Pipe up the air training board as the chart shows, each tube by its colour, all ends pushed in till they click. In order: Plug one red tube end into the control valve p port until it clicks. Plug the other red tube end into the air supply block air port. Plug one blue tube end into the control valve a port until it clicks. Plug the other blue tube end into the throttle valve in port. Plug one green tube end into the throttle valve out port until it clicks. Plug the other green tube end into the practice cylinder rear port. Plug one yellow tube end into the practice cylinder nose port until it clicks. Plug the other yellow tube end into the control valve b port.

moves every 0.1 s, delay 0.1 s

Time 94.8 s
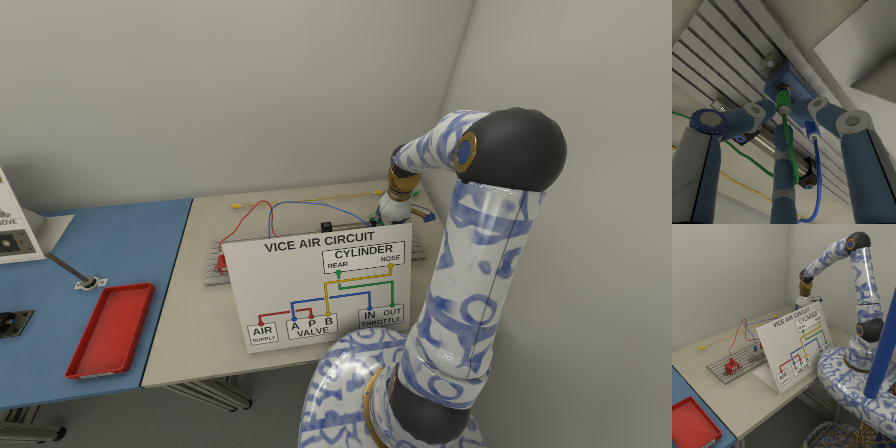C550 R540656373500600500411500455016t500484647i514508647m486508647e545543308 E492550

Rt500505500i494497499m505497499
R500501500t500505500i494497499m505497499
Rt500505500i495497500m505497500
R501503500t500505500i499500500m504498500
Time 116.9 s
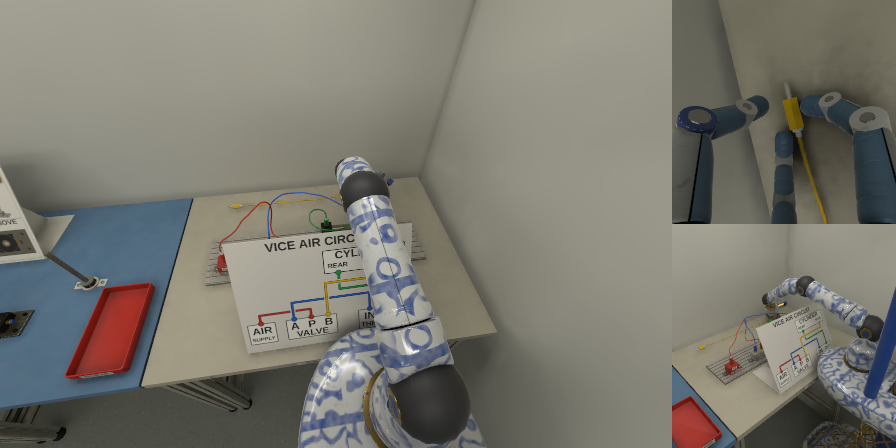C550 R541680443550573546446568451030t500477646i521511646m480511646e515592344 E492550

R500502500t500505500i497499501m504498500
R500502500t500505500i497499501m504498500
Rt500505500i496499500m504499500
Rt500505500i498501500m500501500
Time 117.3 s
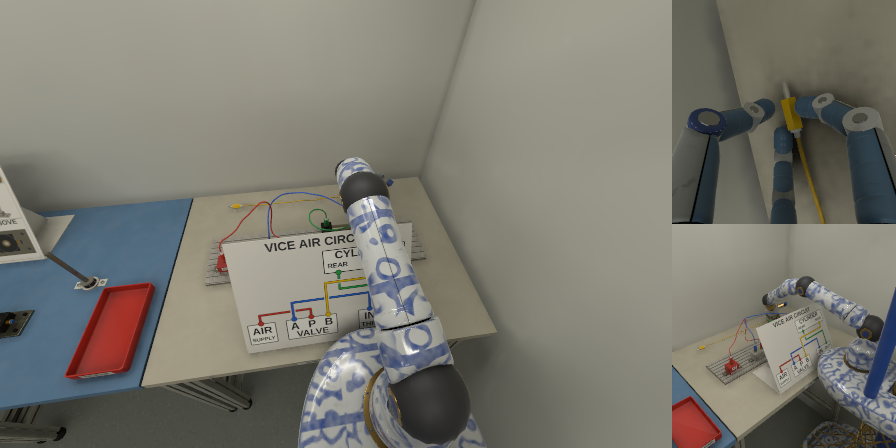C550 R541680443550573546446568451019t500484647i517508646m484508646e514593345 E492550

Rt500505500i500502500
Rt500505500
Rt500505500
Rt500505500
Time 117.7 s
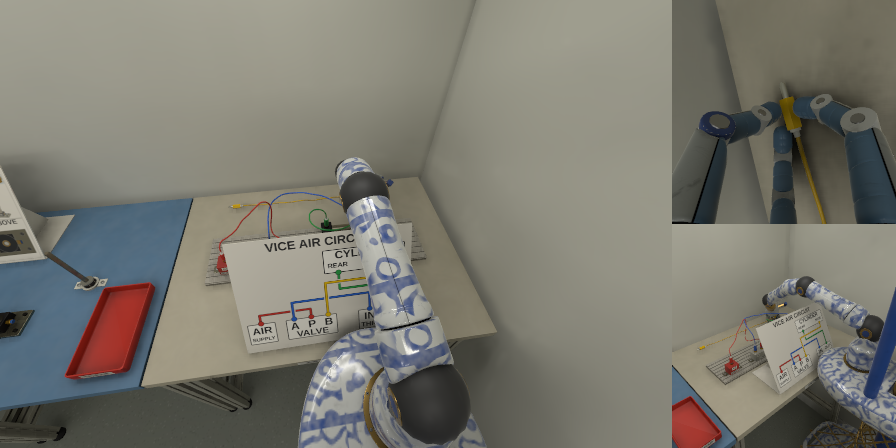C550 R541681443550573546446568451015t500490647i517508646m484508646e514593345 E492550

R500501500t500505500
Rt500505497i493497497m507497497
hold
R500501500i493497497
R500497500i494498498m504500499
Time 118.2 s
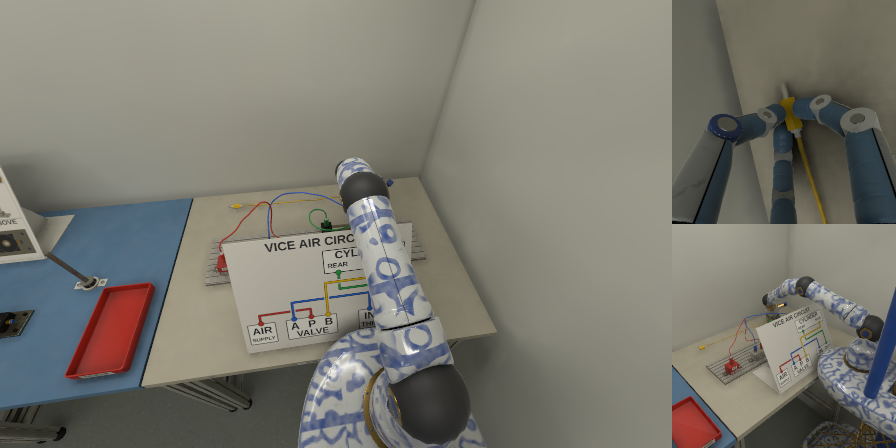C550 R541681443550573546446568451010t500493646i516508645m486506645e514593345 E492550

R500492500t500504498i493498498
R500487500
R500483500t500502499m504498498
R500479500t500503499i495498498m505497498
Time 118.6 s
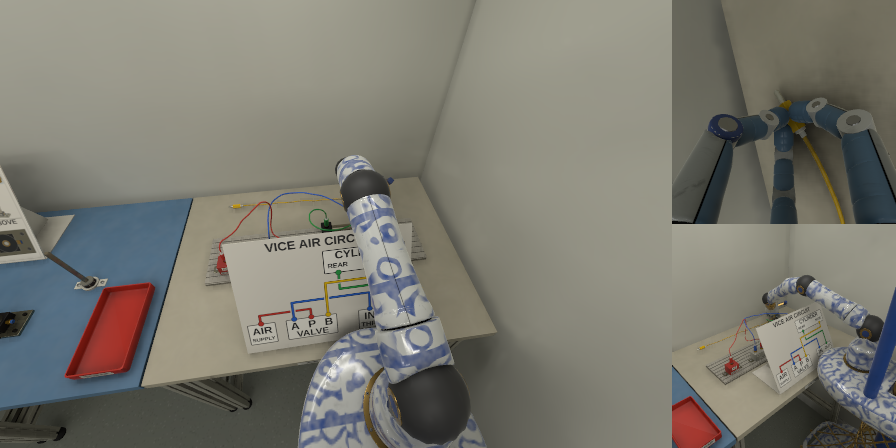C550 R541678443550573546446568451004t500497644i512507645m488506644e515591344 E492550

R501479500m506497498
R501486500t500504498i493496496m507496497
Rt500505497i492496495m508496495
Ri491495495m509495495
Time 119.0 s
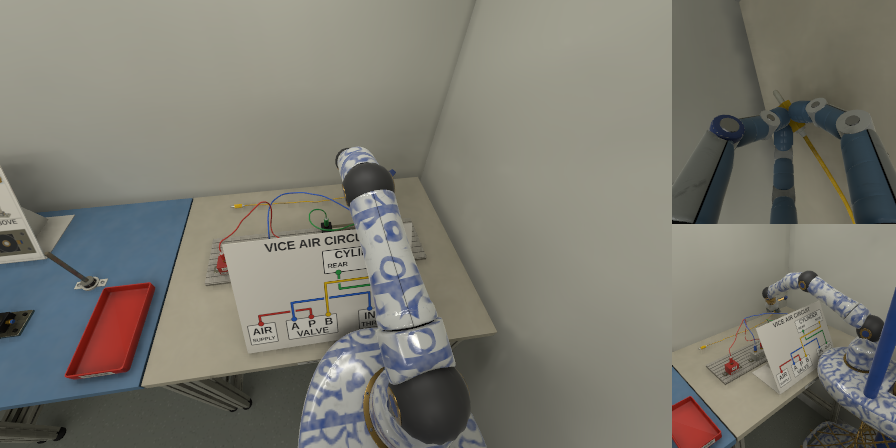C550 R541670443550573546446568451003t500497644i512506645m489506645e516586343 E492550

Rt500506496i490495494m510495494
R500498499500500501500
R500489497497500506500
R501477493494500513500
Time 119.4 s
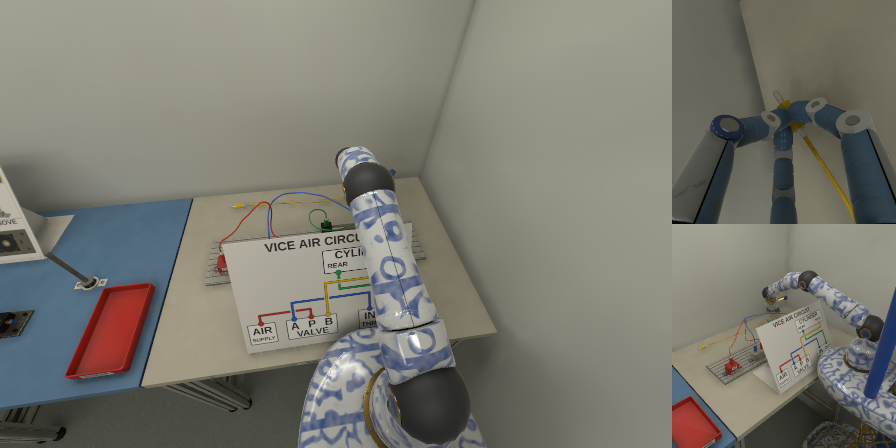C550 R541669443549575545445567450002t500498643i512506645m489506644e518584342 E492550

R503470484490501523500t500506497i489494494m511494494
R503467477486501531500t500508495i487493492m513493492
R503468475484500534500t500509495i485492491m515492491
R502472474483500535500t500510494i484492490m516492490
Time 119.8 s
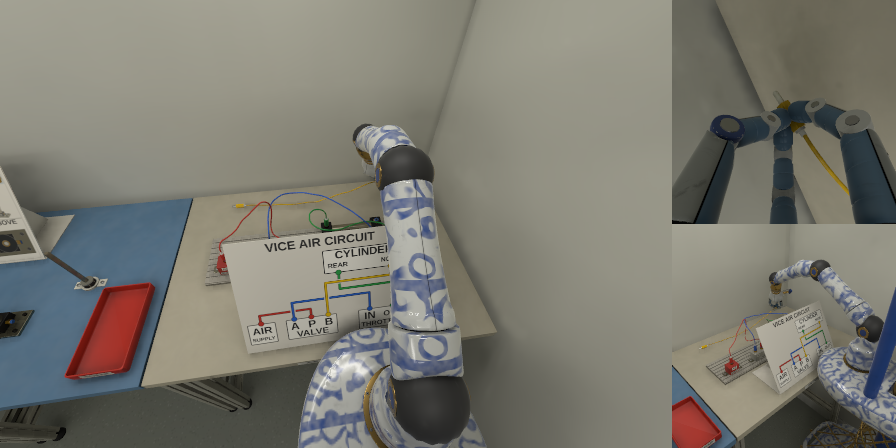C550 R541657435519593531425535443002t500499643i512506645m489505644e539572338 E492550

R501477473482501536500
R502479472482501536500t500509494
R503481470482500536500
R502484468481500535500
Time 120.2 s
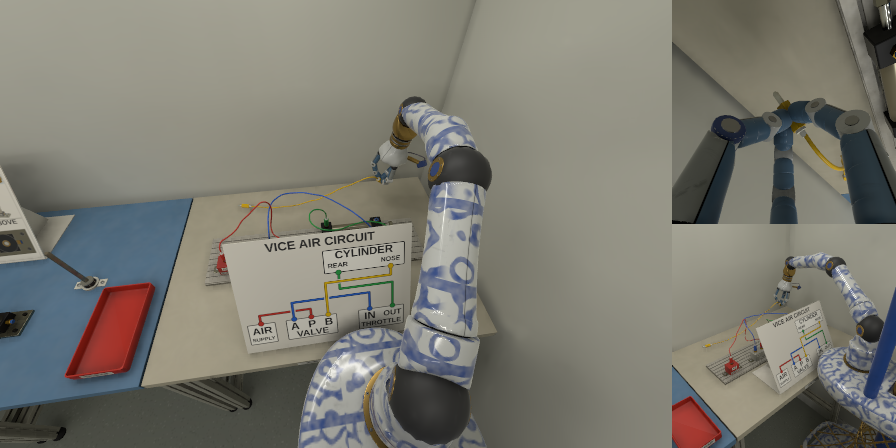C550 R540647422471595507421480442001t500499643i512506645m489506645e558578337 E492550

R501489466481500533500
R500495466483500530500
R500504471486499524500
R500513480489499518500
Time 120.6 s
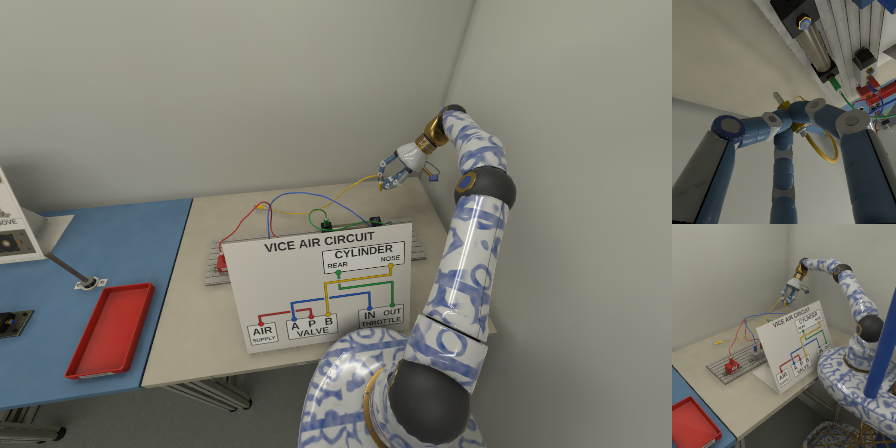C550 R539643408432572486440435453001t500499643i512506645m489506645e570587337 E492550

R500511490494499510500
R500504497498500504500
R500500499499500501500
hold
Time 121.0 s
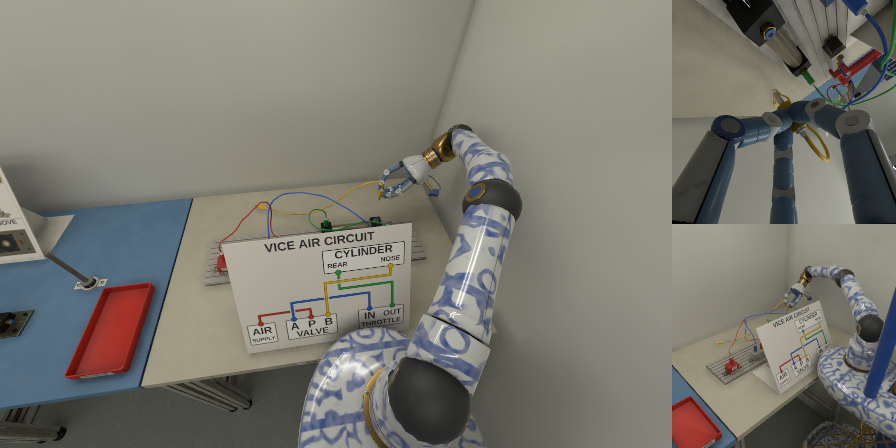C550 R539646404424562481449425458001t500499643i512506645m489506645e573592337 E492550

hold
Rt500506496i487493492m513493492
Rt500504497i490495494m510495494
hold
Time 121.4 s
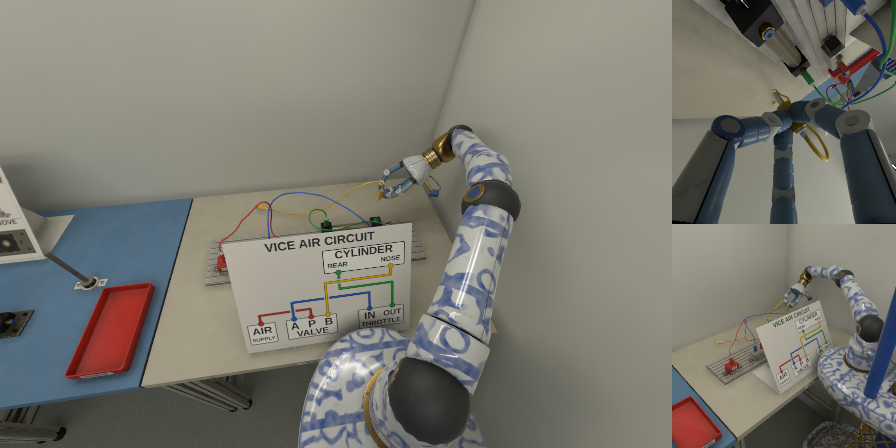C550 R539646404424562481449425458001t500499643i512506645m489505644e572592338 E492550

hold
hold
hold
R497511492
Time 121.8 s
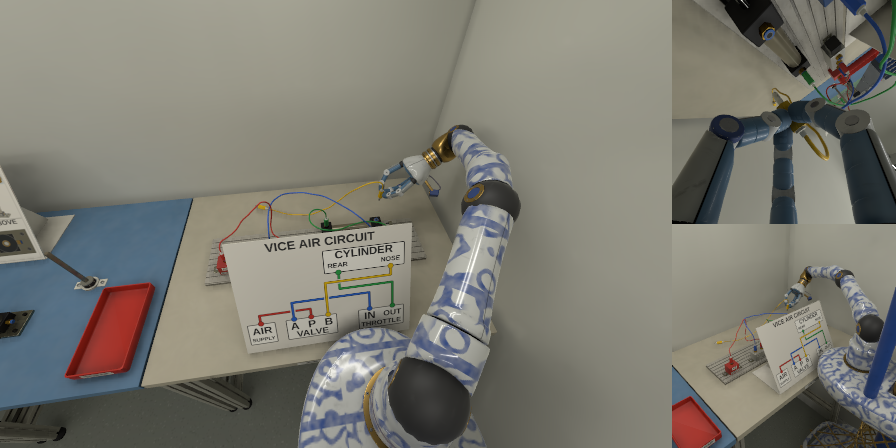C550 R539646404424562481449425458002t500499643i512506645m489505644e572592338 E492550

R495521484499501499500
R496522483t500506497i489495494m511495494
R497519487499501499500t500507496i487493492m513494492
R498515492498501498500t500509495i485492491m515493491
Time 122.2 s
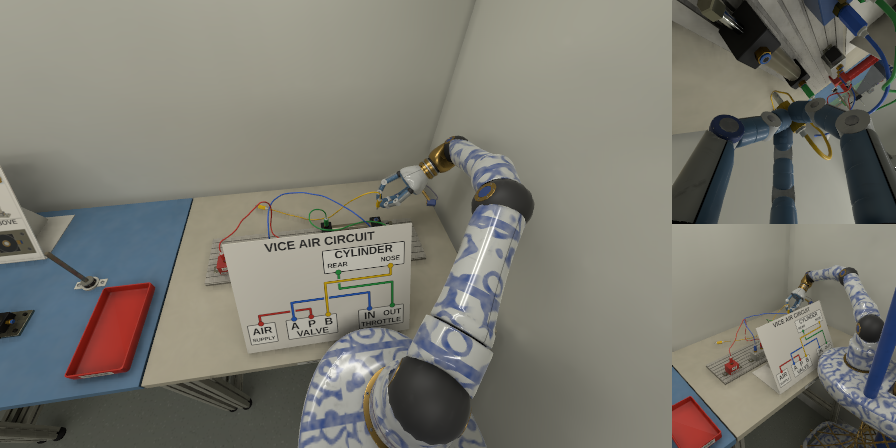C550 R537653399424562481448425460002t500499643i512506645m489505644e576589335 E492550

R500510496i484492490m516492490
R500505498
hold
R500500500
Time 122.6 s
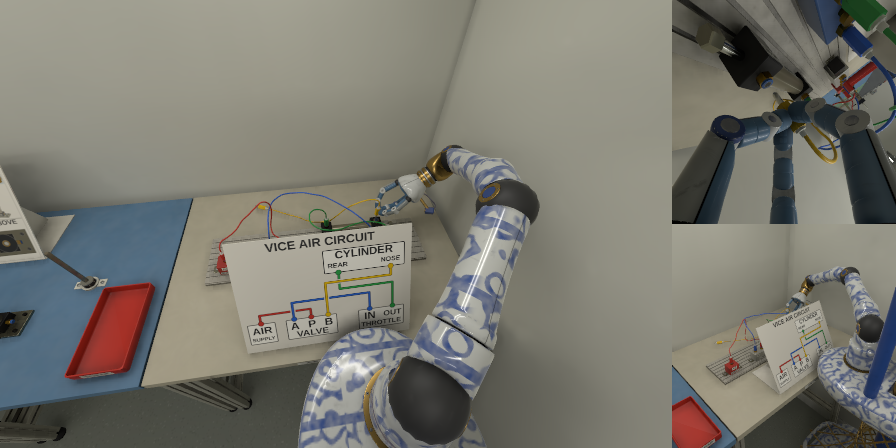C550 R536658397425563480447425461001t500499643i512506645m489505644e577588334 E492550

hold
hold
R500500500500501500500
R501501500499502499500
R503503500498503497500
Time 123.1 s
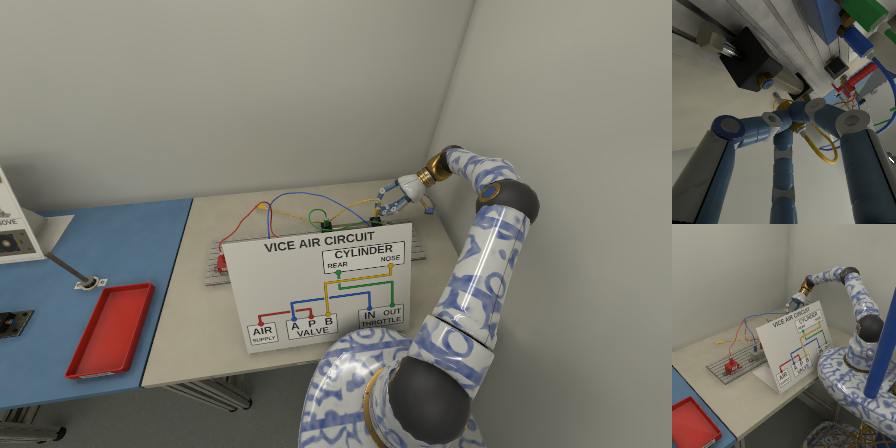C550 R536658397425563481446425462001t500499643i512506645m489505644e577588334 E492550

R502504500498502497500
R499504500
R497505500
R497505500
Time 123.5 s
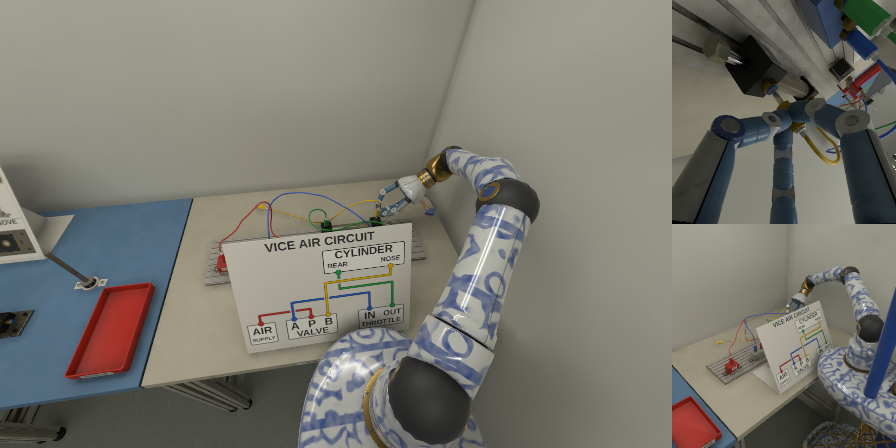C550 R537660397427565481443426465001t500499643i512506645m489505644e576588334 E492550

R498505500
R499506500
R500507500
R500506500
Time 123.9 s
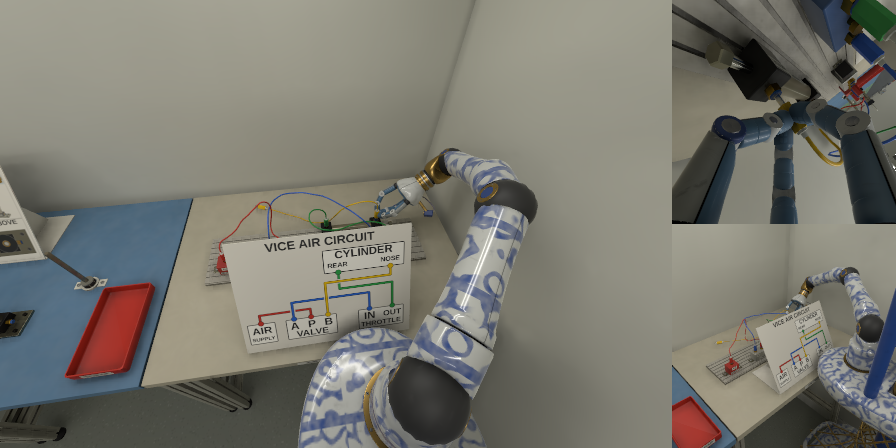C550 R537662397427565481443426465002t500501642i511507645m489506645e576589334 E492550

R499506499
R499503500
hold
hold
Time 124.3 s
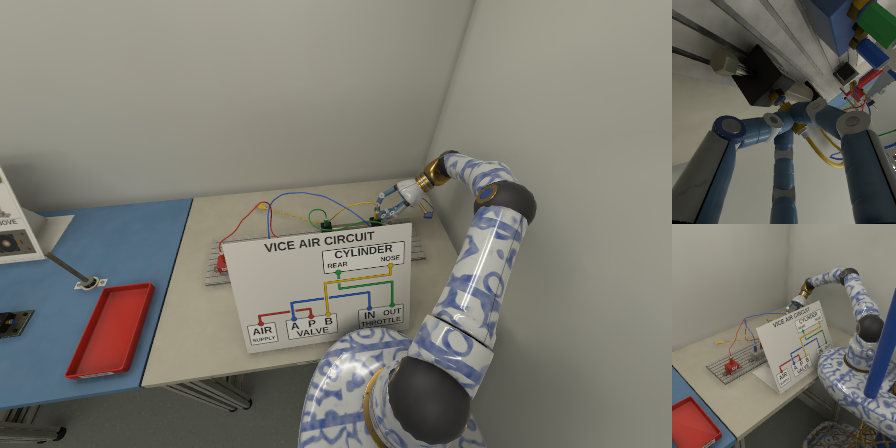C550 R537663397427565481443426465002t500501642i511507645m489506645e576590335 E492550

R499501500
R498499500500500498500t500503497i488492492m513493492
R497498499502500492500t500492501i496497497m504498497
R495496499504500485500t500481504i505502501m495504501
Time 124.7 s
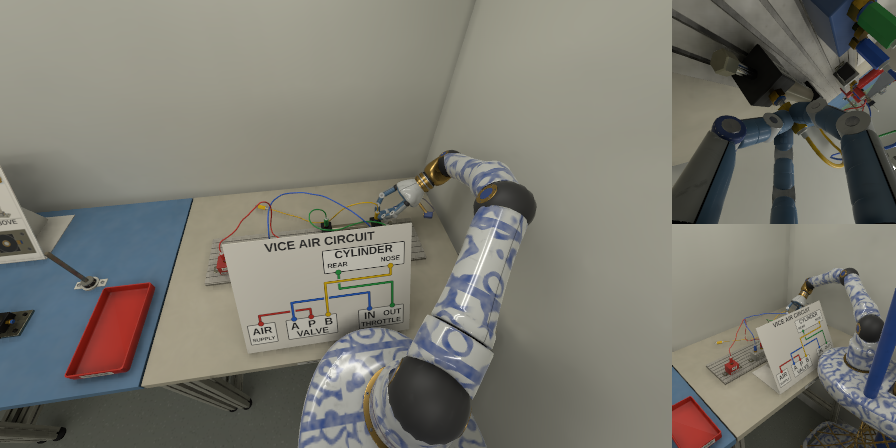C550 R537663397428567481441427465001t500500642i511507645m489505645e575587334 E492550

R494493498506500476500t500481504i507505502m492506502
R492489498508500468500i508506503m491507503
R491486497509500464500i506505502m494505502
R492485498509500465500i502502501m498501501
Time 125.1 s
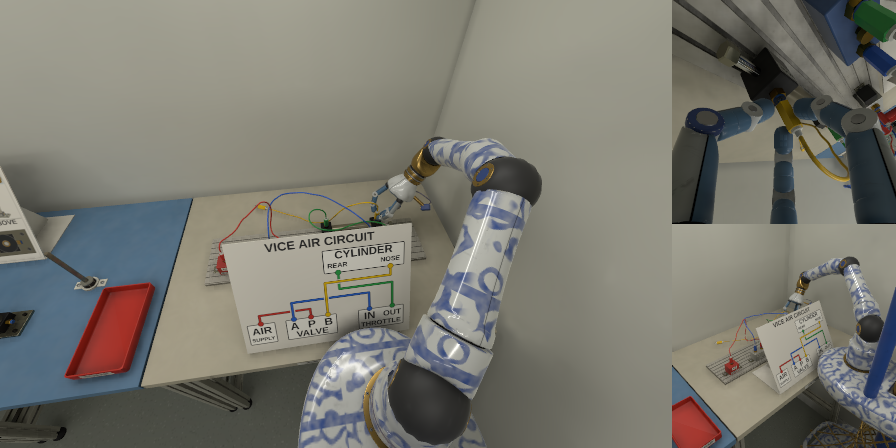C550 R535661396453587488422452460023t500480646i517510646m483510646e566571330 E492550

R493486499508500470500i500499500
R494487499506500475500i499499500m501499500
R497492499504500486500
R499497500
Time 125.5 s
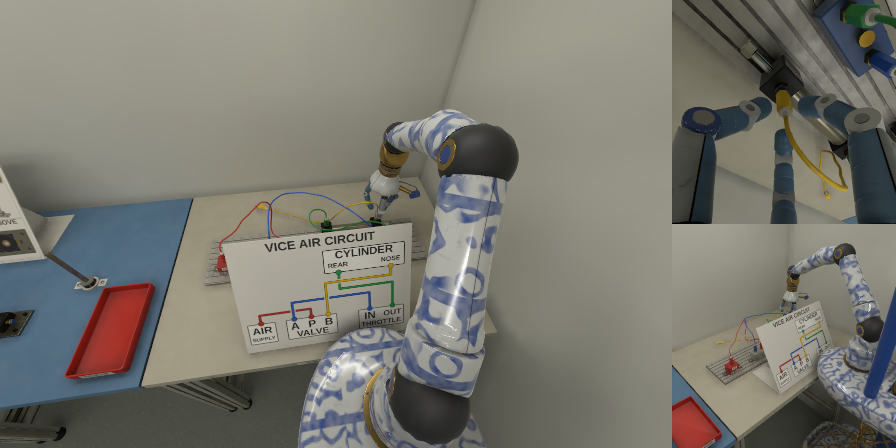C550 R533655396497600500410498457027t500479646i519511647m481511647e545555324 E492550

hold
R500500500499500499500
hold
hold
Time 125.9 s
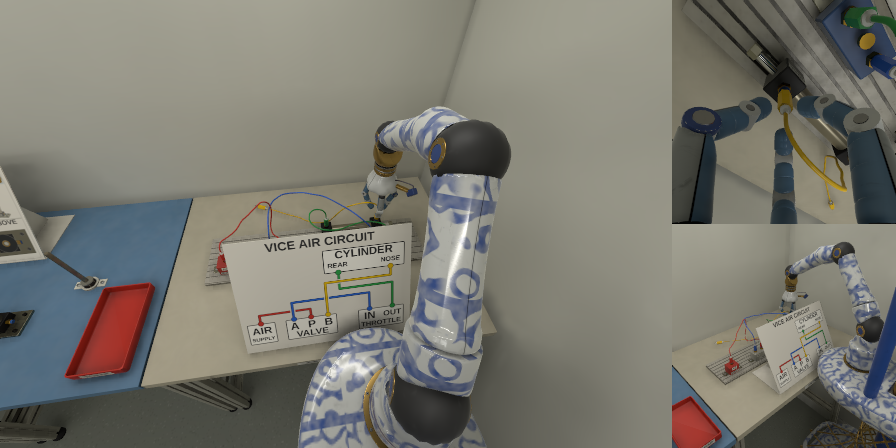C550 R534655396500600500410500457027t500479646i519511647m481511647e544555324 E492550

Rt500502500i497498500m503499500
R500500499t500505500i495497500m505498500
R500501499i495497500m505497500
Rt500505500i495497500m505497500
Rt500505500i495497500m505497500
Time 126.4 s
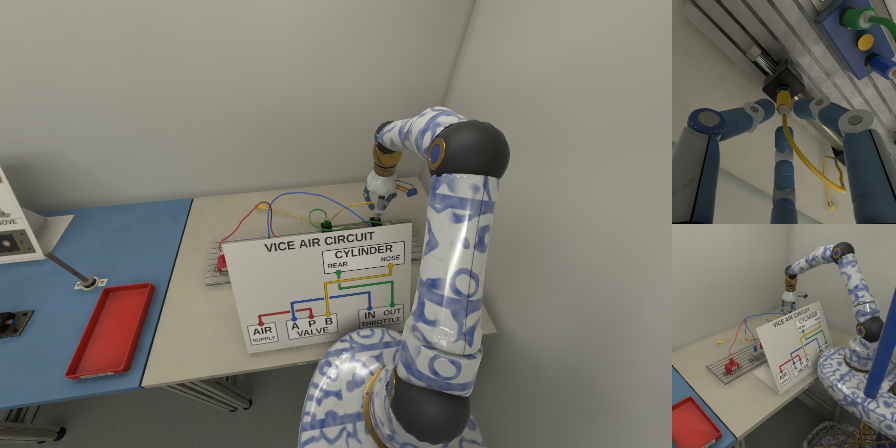C550 R534656395500600500410500457018t500483646i515508647m485509647e544555324 E492550

R500500500t500505500i495497499m505497499
R500501500t500505500i494497499m505497499
R500502500t500505500i495497500m505497500
R500503500t500505500i496498500
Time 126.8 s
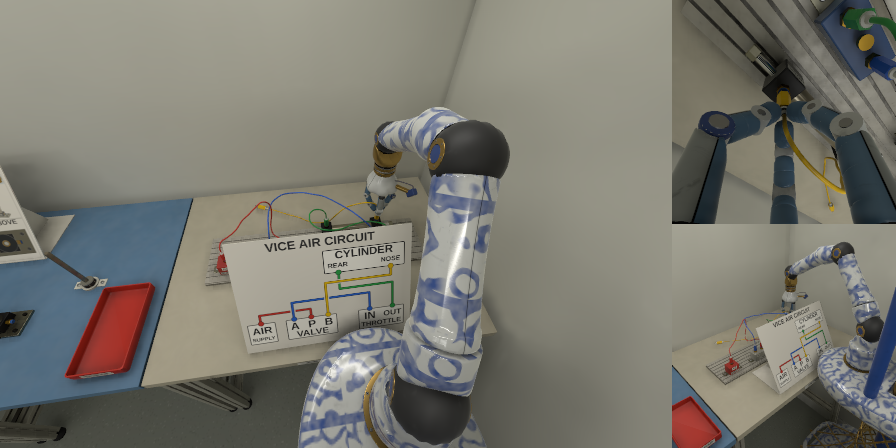C550 R534656395500600500410500457004t500490647i508505647m491505646e544556324 E492550

R500505500t500501500i499499500m501500500
R500508500t500508496i490494494m509495494
R501510500t500514492i482490488m517490488
R501511500500500500500t500517491i479488486m521488486e497502503
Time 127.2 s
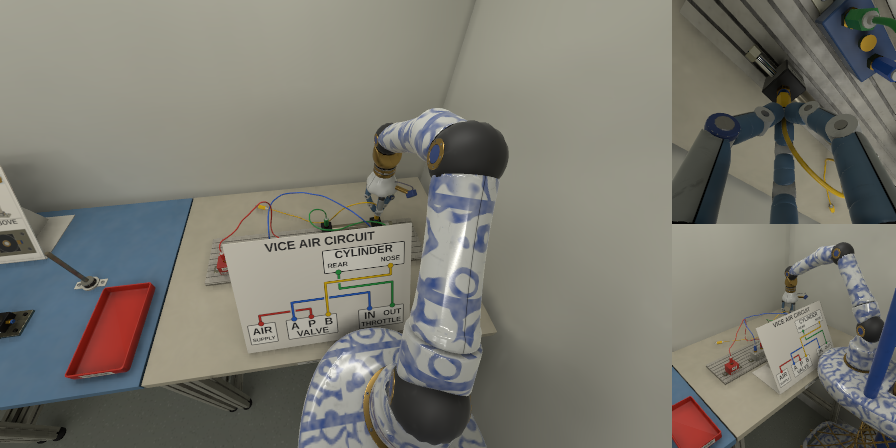C550 R534657396500600500410500457001t500491647i507504647m492505647e544556325 E492550

R500512500t500512494i484491491m515491491
R500509500t500513493i484491490m516491490
R500510500t500508496i489494494m510494494
Rt500507497i491495496m508495496
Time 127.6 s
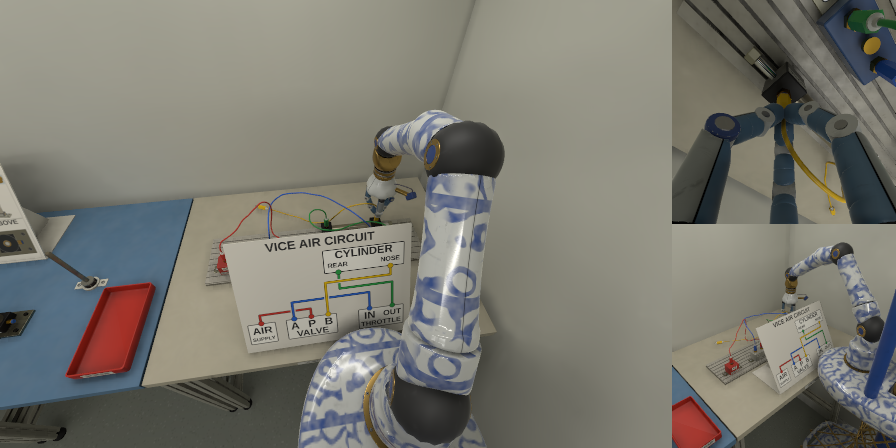C550 R534659396500600500410500457001t500492647i507504646m492504646e543556326 E492550

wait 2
R500505500t500505498i493496497m506496497
R500500500t500497499i501501499m499501499
R500491500t500488500i510506500m490506500
R500479500t500486500i513508500m487507500
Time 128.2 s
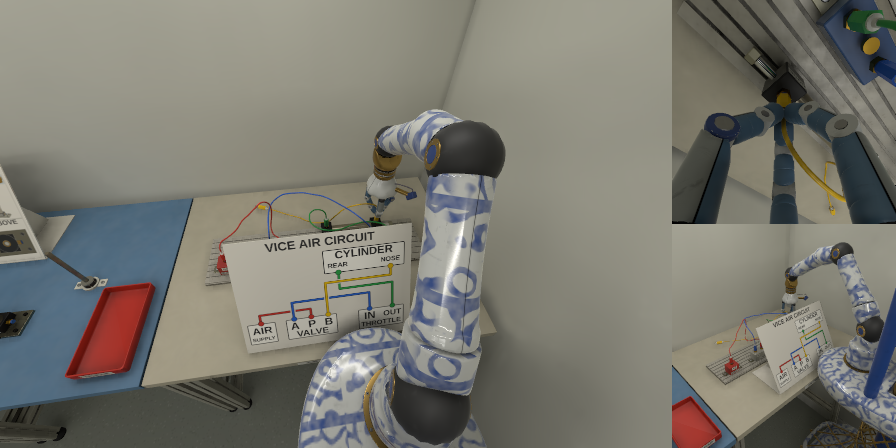C550 R534658395500600500410500457004t500489646i508505646m491505646e543555324 E492550

R500460500t500489500
R500445500
R500440499
R500440500i501500500
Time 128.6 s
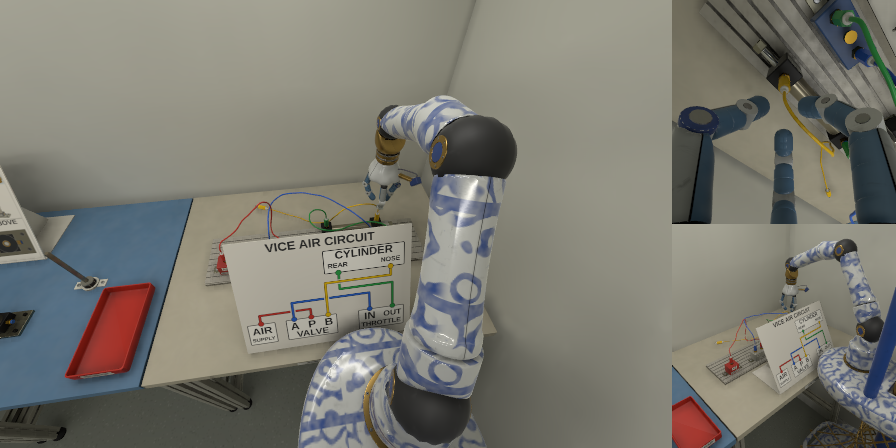C550 R534642395500600500410500457030t500477646i520512647m480511646e543551319 E492550

R500439500
R500443499
R500465499
R500489500
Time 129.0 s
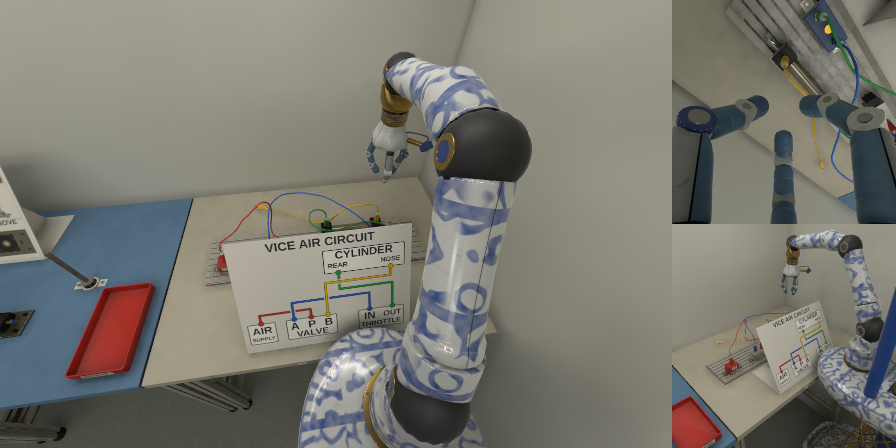C550 R534614395500600501410500457032t500476646i521512647m479512647e542547314 E492550

hold
hold
R500500500
hold
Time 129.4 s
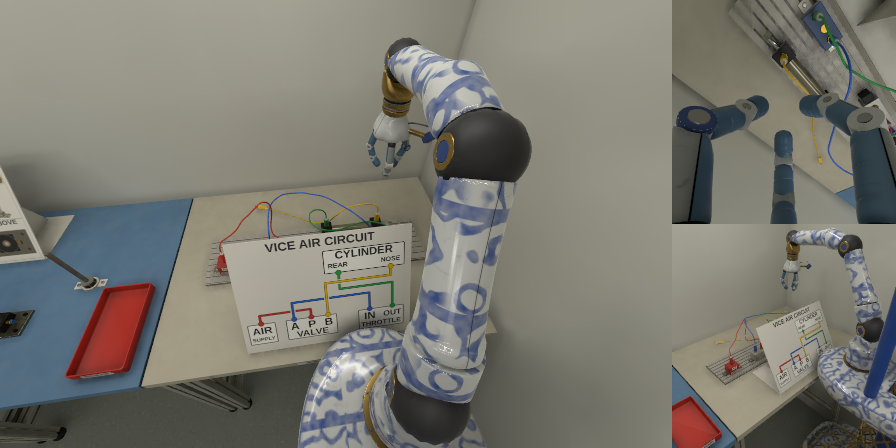C550 R534613395500600500410500457032t500476646i521512647m479512647e542547314 E492550

B500502500
B500507500
B500515500
B500524500
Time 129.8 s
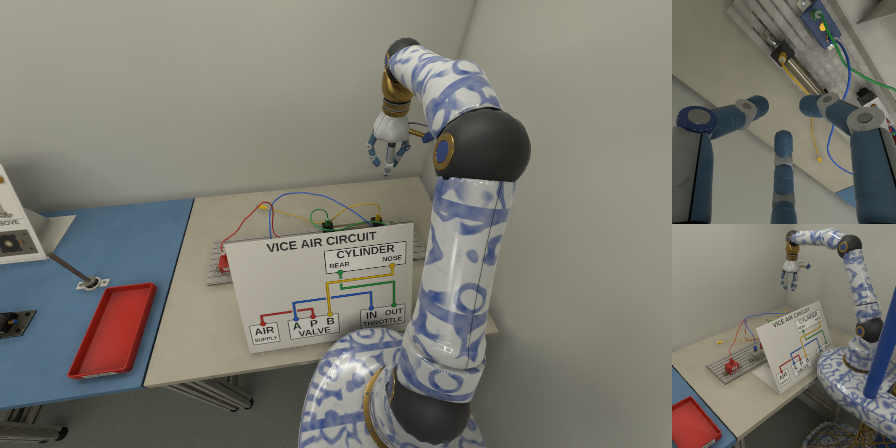C550 R534614395500600500410500457032t500476646i521512647m479512647e541547314 E492550

B500531501
B500538501
B500544501
B500547501
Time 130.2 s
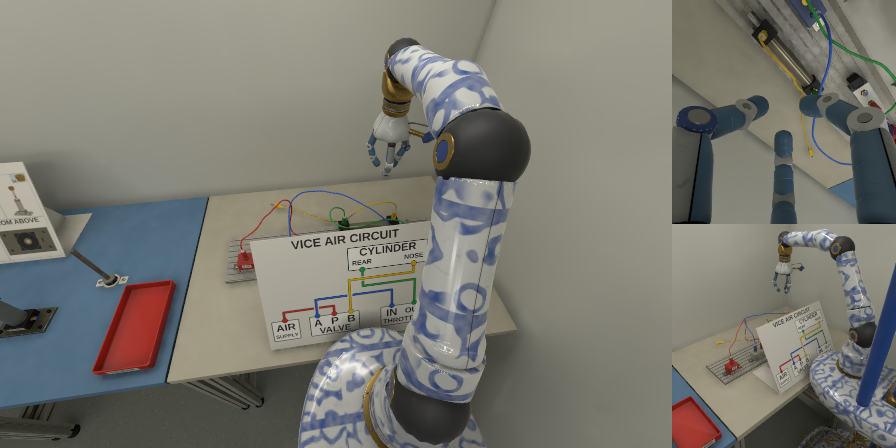C550 R534613395500600500410500457032t500476646i521512647m479512647e542547314 E492550

B500550500
B500552500
B500553501
B500550501
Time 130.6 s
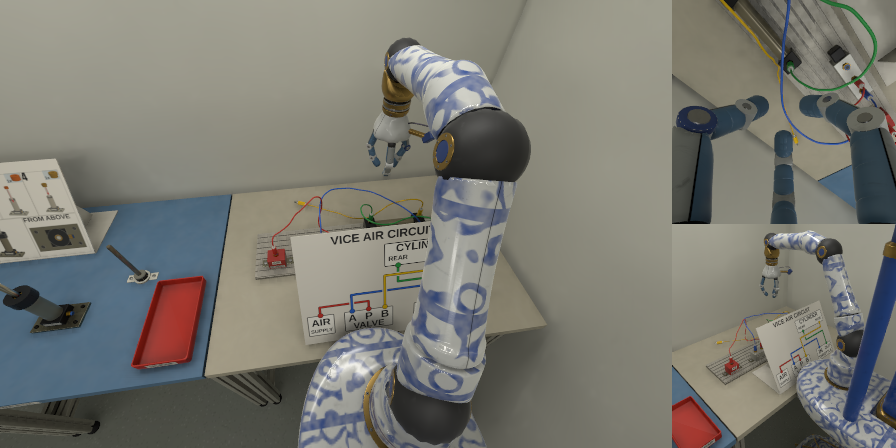C550 R534613395500600500410500457032t500476646i521512647m479512647e544547315 E492550

B500548501
B500544501
B500538501
B500531500
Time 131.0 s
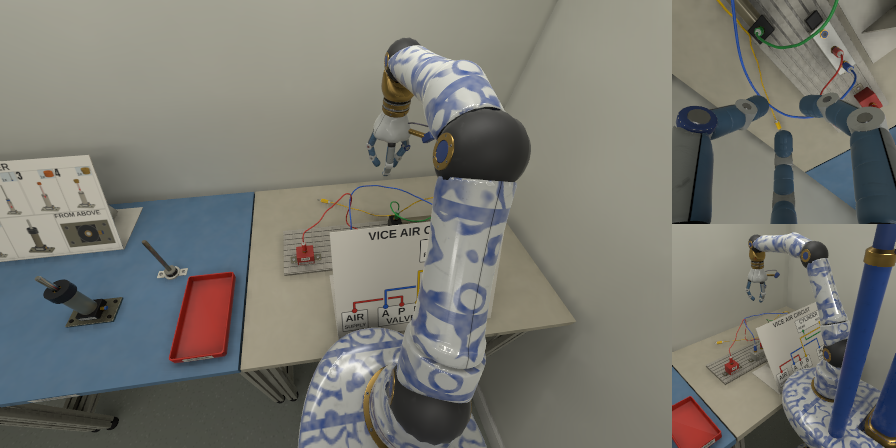C550 R534613395500600500410500457032t500476646i521512647m479512647e542547314 E492550

B500524500
B500516500
B501507500
hold
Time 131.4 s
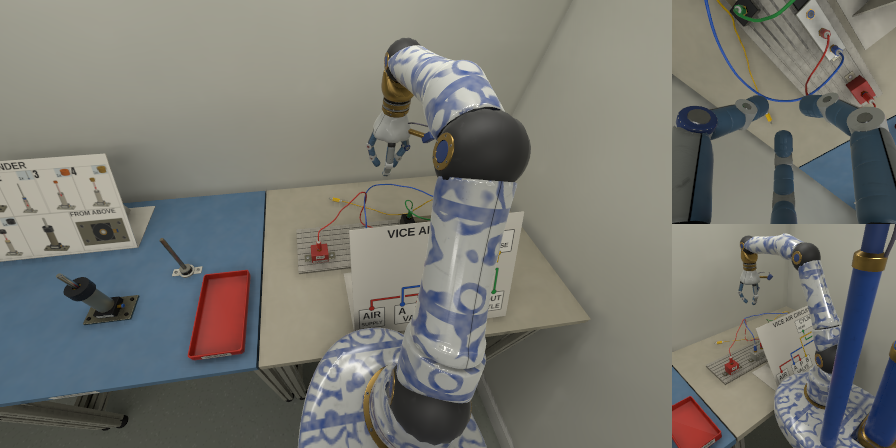C550 R534613395500600500410500457032t500476646i521512647m479512647e542547315 E492550

hold
hold
R499495503500507501500
R498493507501516503500
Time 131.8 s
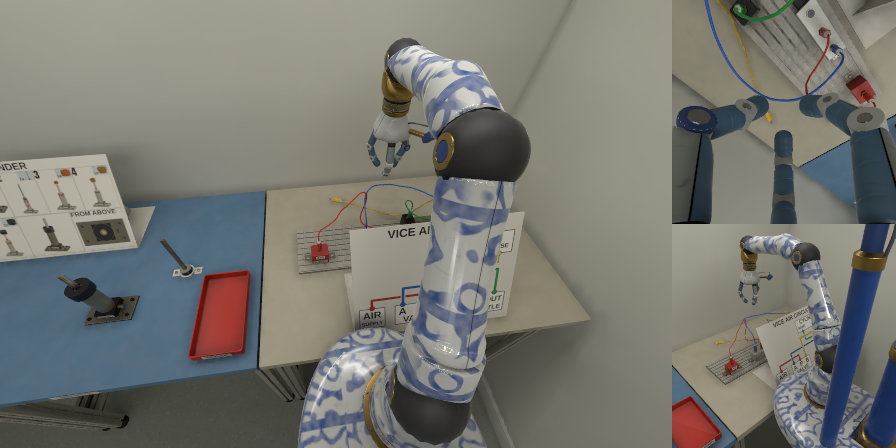C550 R534613395500600500409500458032t500476646i521512647m479512647e542547315 E492550

R495500512501525505500
R494509516501531506500
R494515517500534507500
R494516515500534508500
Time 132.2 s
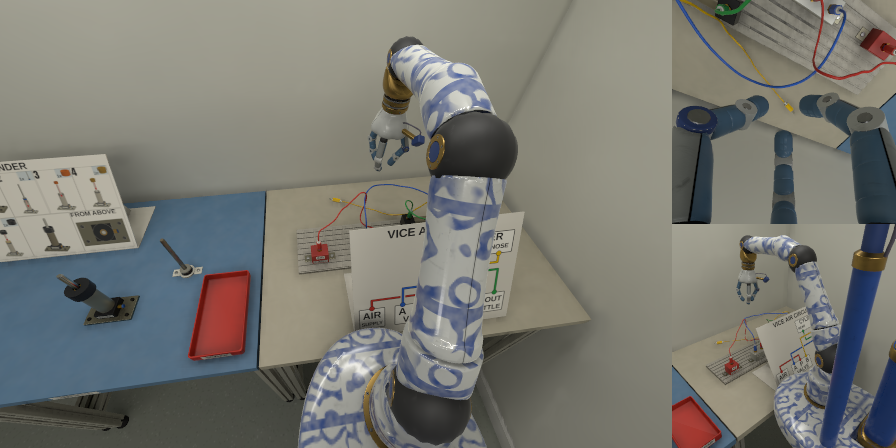C550 R531615401493600502400493497032t500476646i521512647m479512647e541550318 E492550

R495517512499535508500
R496516511498535508500
R496516510497534509500
R496515510496534509500
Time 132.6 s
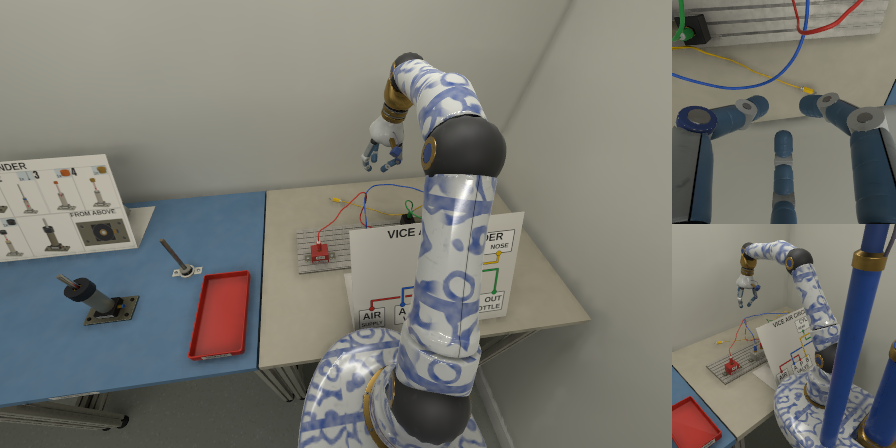C550 R529622407483598506414483547032t500476646i521512647m479512647e541553322 E492550

R497514510496534509500
R497515509495534509500
R496515508494533510500
R496514508493533510500
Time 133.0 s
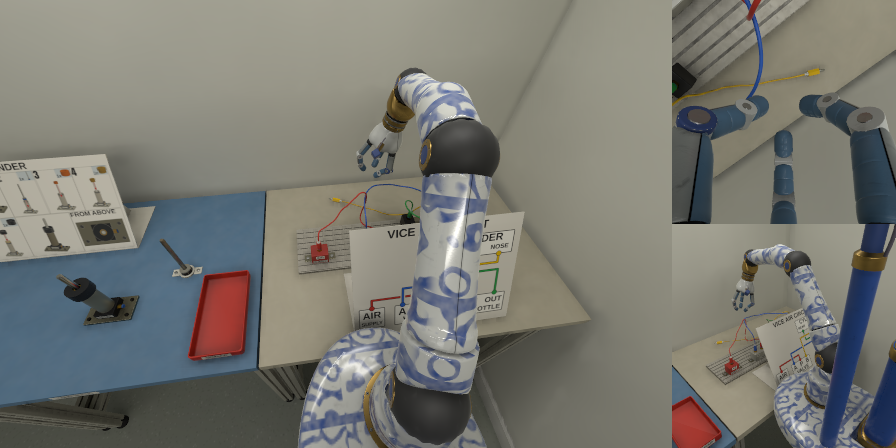C550 R527629411474596509452479585032t500476646i521512647m479512647e541555324 E492550

R497514508492533510500
R497514508492533510500
R497515508491532511500
R497515508490532511500
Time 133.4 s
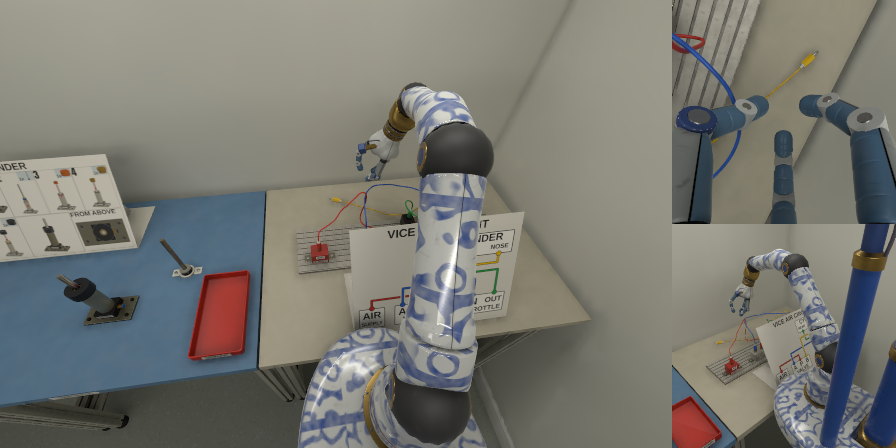C550 R525635415465593512501487599032t500476646i521512647m479512647e542558327 E492550

R497515508489531511500
R497515508489531511500
R497514508488531512500
R496515507487531512500
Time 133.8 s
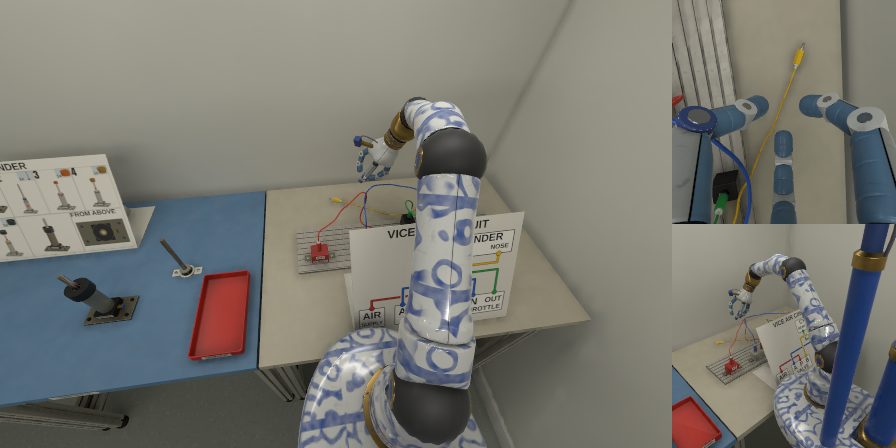C550 R523642419455588515553512584032t500476646i521512647m479512647e542563332 E492550

R496516508487530512500
R496517508486530513500
R497517508485529513500
R496518508484529513500
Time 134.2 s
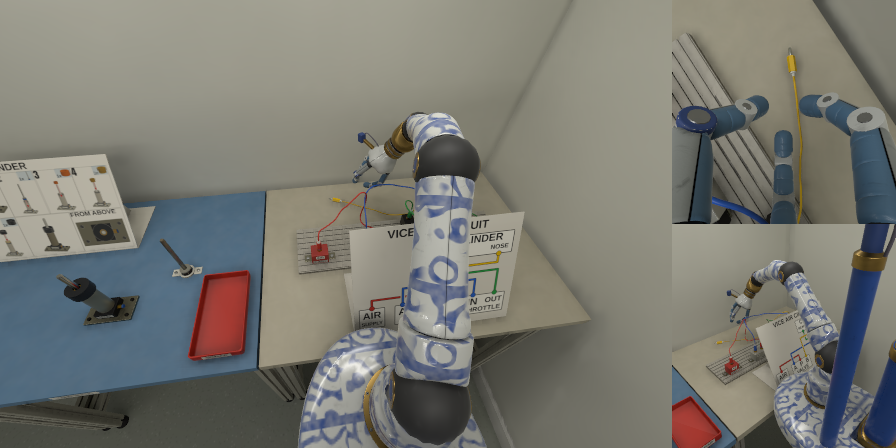C550 R521649422447583519579539548032t500476646i521512647m479512647e543568335 E492550

R495519508484528513500
R495520508484527513500
R495521507484525513500
R494520507485523512500
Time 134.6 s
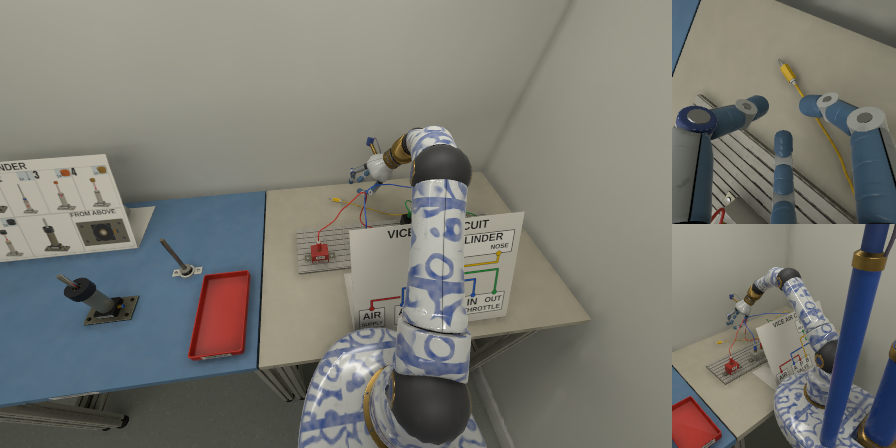C550 R519657425441578521580559507032t500476646i521512647m479512647e544574338 E492550

R494519506487519510500
R495516504490514507500
R498509502495508504500
hold
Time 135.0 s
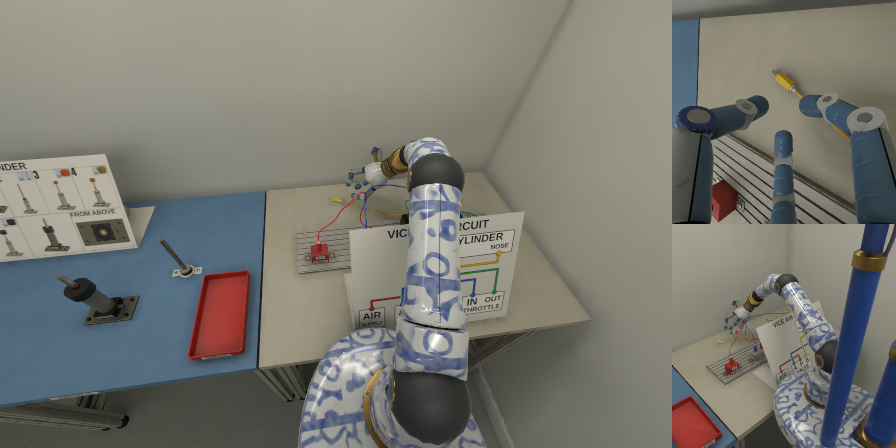C550 R517665428436573523569568475032t500476646i521512647m479512647e545581342 E492550

R500499499
hold
hold
hold
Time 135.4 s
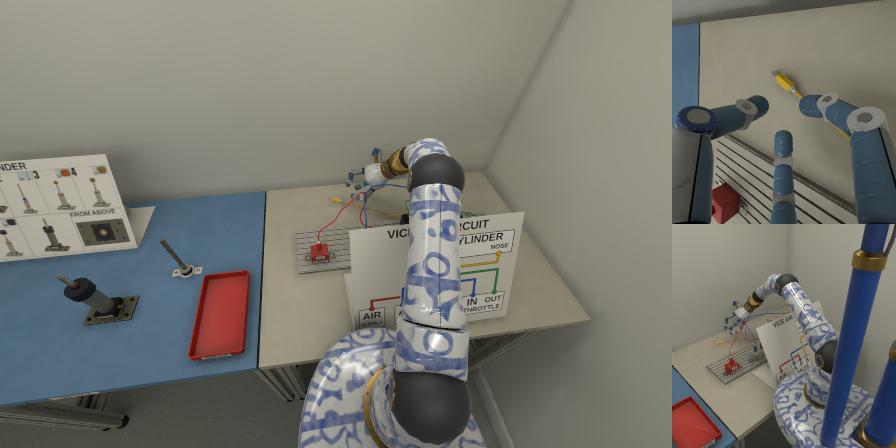C550 R516664428436573524569568475032t500476646i521512647m479512647e545580342 E492550

hold
R491506503500499500500
R481512506500498500500
R476516507500498500500
R476517507500498500500
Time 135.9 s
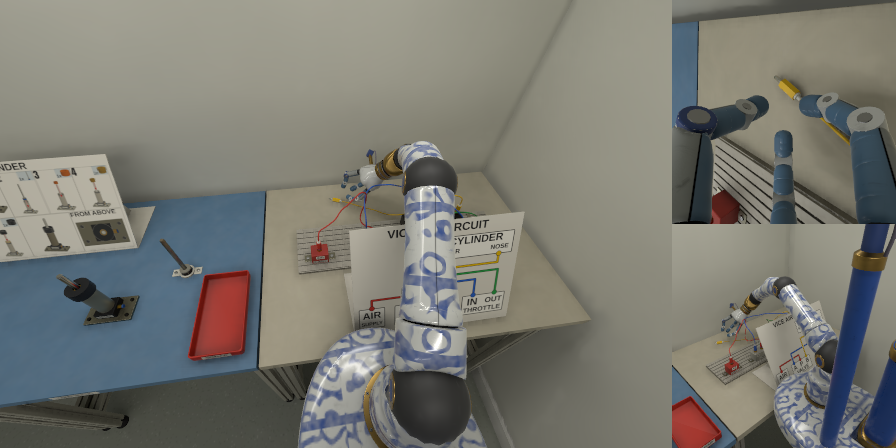C550 R510669430436573522569568477032t500476646i521512647m479512647e542585344 E492550

R480518506500498500500
R484518505500498500500
R490517503
R495513501
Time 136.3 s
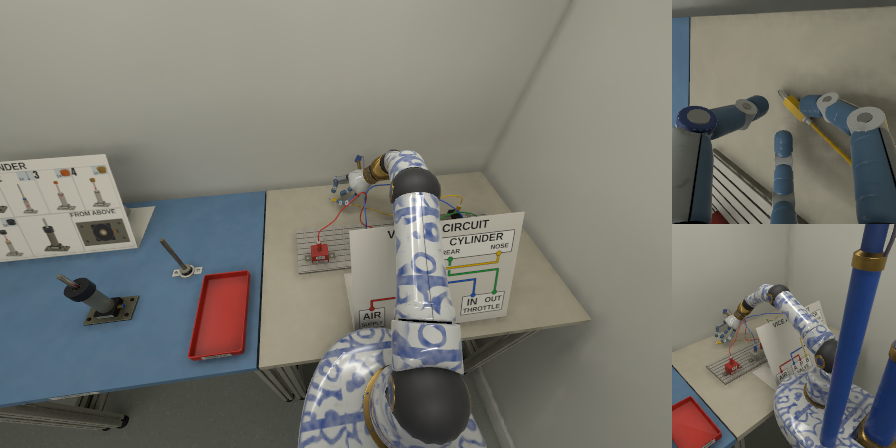C550 R503677432435574520570568478032t500476646i521512647m479512647e539593347 E492550

R498507500
hold
R500500500
hold
R500500500t500502500i497499500m503499500
R500502500t500505500i495498500m504498500
